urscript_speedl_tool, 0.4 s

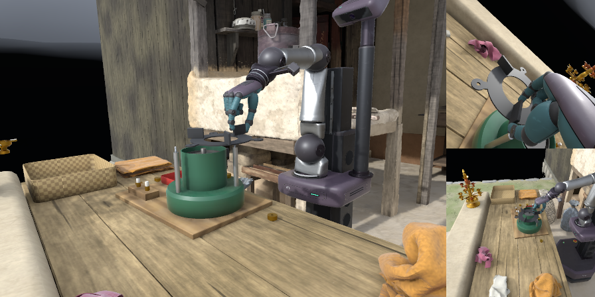R 40 98 811, -17 97 -14, -71 -22 -67, 25, tips 14 19 124, 15 73 125, 6 45 63, -10 43 56, -22 42 51. Base. Camera 347, -1 19 98, 100 4 0

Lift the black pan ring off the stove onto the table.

speedl(in_tool([0.217, -0.031, 0.087, 0.00, 0.00, 0.00]), a=5)
rq_move(229)
set_thumb([0.000, 0.000, 0.000])
set_index([0.000, 0.000, 0.000])
set_middle([0.000, 0.000, 0.000])
set_ring([0.000, 0.000, 0.000])
set_little([0.000, 0.000, 0.000])
set_base([0.000, 0.000, 0.000])
